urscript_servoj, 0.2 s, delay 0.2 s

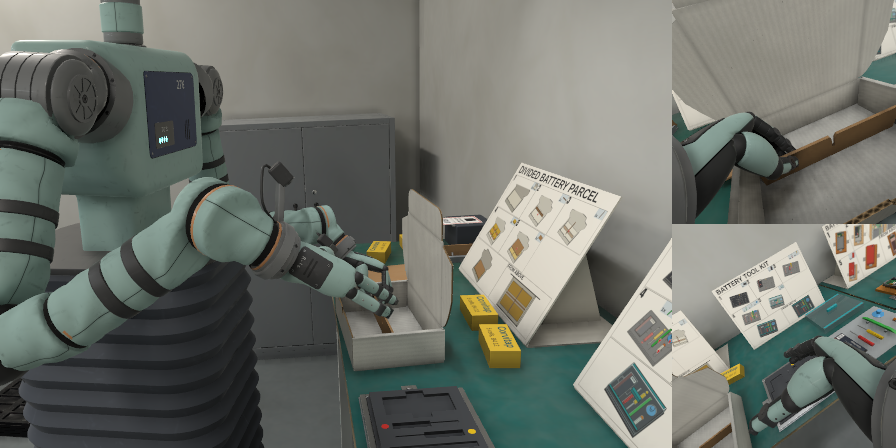R joints -3 29 10 129 74 -83 99, 410 -250 226, 27 84 -47, 81 -46 -36, 81, tips 13 -10 103, 18 89 104, 3 90 105. L joints -3 15 -23 110 17 -62 73, 407 128 40, 17 -45 -88, -95 -31 -3, 0, tips 13 -32 104, 18 -44 105, 3 -45 105. Torso joints 327. Base. Camera 480 -882 463, -14 96 -25, 99 14 -4
servoj([-0.0545, 0.5147, 0.1665, 2.2436, 1.2936, -1.4463, 1.7292]) # right
rq_move(0) # right
set_thumb([0.013, -0.010, 0.103]) # right
set_index([0.018, 0.089, 0.104]) # right
set_middle([0.003, 0.090, 0.105]) # right
servoj([-0.0524, 0.2696, -0.4049, 1.9259, 0.3048, -1.0771, 1.2769]) # left
rq_move(255) # left
set_thumb([0.013, -0.032, 0.104]) # left
set_index([0.018, -0.044, 0.105]) # left
set_middle([0.003, -0.045, 0.105]) # left
set_torso([0.327])
set_base([0.000, 0.000, 0.0000])

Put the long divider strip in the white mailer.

servoj([-0.0538, 0.2686, -0.4065, 1.9197, 0.2993, -1.0694, 1.2759]) # left
set_index([0.018, -0.043, 0.105]) # left
